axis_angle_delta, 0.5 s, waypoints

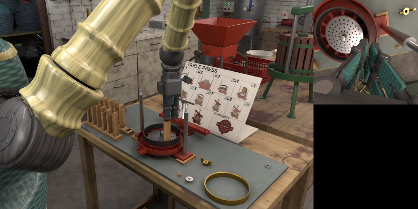R 653 -191 190, -1 0 -100, -67 -75 1, 6. Base. Camera -211 -692 652, 77 50 -39, 55 -84 0

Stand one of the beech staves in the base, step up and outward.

position: 0.0 0.0 -1.9; gripper: 0.0
base: 0.0 0.0 0.0
